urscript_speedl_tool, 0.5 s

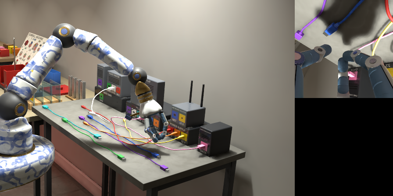R 85 585 1472, 40 88 -26, 56 -1 83, 15, tips 0 -32 147, 7 3 145, -6 2 145. Base. Camera 653, 2 28 96, 100 -6 0

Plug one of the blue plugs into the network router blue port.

speedl(in_tool([0.002, -0.054, 0.029, 0.25, -0.01, 0.44]), a=5)
rq_move(234)
set_thumb([0.000, 0.000, 0.000])
set_index([0.000, 0.000, 0.000])
set_middle([0.000, 0.000, 0.000])
set_base([0.000, 0.000, 0.000])
